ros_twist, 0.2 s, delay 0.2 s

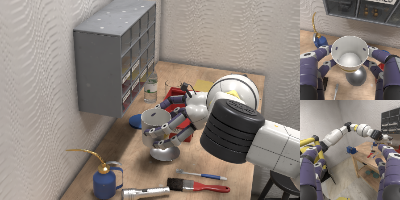R 475 12 396, -22 97 -7, 96 20 -21, 202, tips 29 -117 235, 29 116 235, -29 116 235, -29 -116 235. L 820 663 156, 49 67 -55, 83 -55 7, 91, tips 29 59 234, 29 -58 234, -29 -59 234, -29 60 234. Camera -272 1273 971, 77 -41 -49, -46 -89 2

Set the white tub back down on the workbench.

right_twist: {linear: {x: 0.000, y: 0.000, z: 0.000}, angular: {x: 0.00, y: 0.00, z: 0.00}}
right_gripper: {position: 0.202}
right_thumb: {thumb_x: 0.000, thumb_y: 0.000, thumb_z: 0.000}
right_index: {index_x: 0.000, index_y: 0.000, index_z: 0.000}
right_middle: {middle_x: 0.000, middle_y: 0.000, middle_z: 0.000}
right_ring: {ring_x: 0.000, ring_y: 0.000, ring_z: 0.000}
left_twist: {linear: {x: 0.070, y: 0.173, z: -0.133}, angular: {x: 0.01, y: -0.02, z: 0.08}}
left_gripper: {position: 0.076}
left_thumb: {thumb_x: 0.000, thumb_y: 0.000, thumb_z: 0.000}
left_index: {index_x: 0.000, index_y: 0.000, index_z: 0.000}
left_middle: {middle_x: 0.000, middle_y: 0.000, middle_z: 0.000}
left_ring: {ring_x: 0.000, ring_y: 0.000, ring_z: 0.000}
